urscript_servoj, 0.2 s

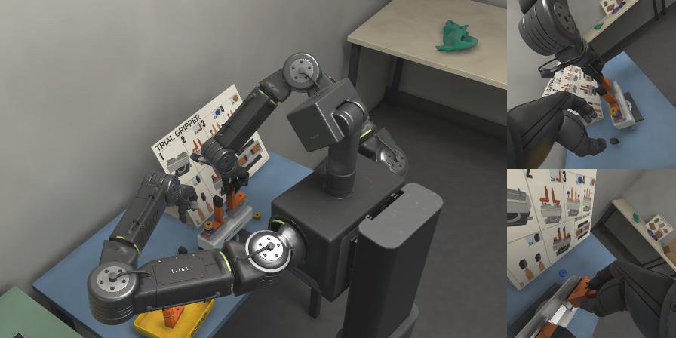R joints 128 -1 -129 104 115 -75 160, 429 -15 955, -4 17 -99, 24 -96 -17, 9, tips 14 29 105, 17 51 105, 4 50 105, -9 34 56, -18 33 50. L joints 110 71 -103 132 99 -53 0, 399 163 1011, 0 -1 -100, -50 87 -1, 34, tips 12 -16 105, 20 -63 105, 6 -63 105, -8 -34 56, -18 -33 50. Torso joints 685. Base. Camera -456 753 2035, 55 -53 -65, -70 -71 -1
servoj([2.2266, -0.0222, -2.2454, 1.8113, 2.0106, -1.3163, 2.7848]) # right
rq_move(226) # right
set_thumb([0.014, 0.029, 0.105]) # right
set_index([0.017, 0.051, 0.105]) # right
set_middle([0.004, 0.050, 0.105]) # right
set_ring([-0.009, 0.034, 0.056]) # right
set_little([-0.018, 0.033, 0.050]) # right
servoj([1.9164, 1.2456, -1.7898, 2.3113, 1.7205, -0.9262, 0.0029]) # left
rq_move(147) # left
set_thumb([0.012, -0.016, 0.105]) # left
set_index([0.020, -0.063, 0.105]) # left
set_middle([0.006, -0.063, 0.105]) # left
set_ring([-0.008, -0.034, 0.056]) # left
set_little([-0.018, -0.033, 0.050]) # left
set_torso([0.685])
set_base([0.000, 0.000, 0.0000])

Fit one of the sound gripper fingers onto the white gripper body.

servoj([2.2153, -0.0190, -2.2408, 1.8107, 1.9999, -1.3204, 2.7932]) # right
rq_move(255) # right
set_thumb([0.014, 0.046, 0.099]) # right
set_index([0.017, 0.041, 0.103]) # right
set_middle([0.004, 0.042, 0.102]) # right
set_little([-0.017, 0.033, 0.050]) # right
set_thumb([0.012, -0.015, 0.105]) # left
set_ring([-0.008, -0.034, 0.055]) # left
set_little([-0.017, -0.033, 0.050]) # left
set_base([0.000, 0.000, 0.0004])
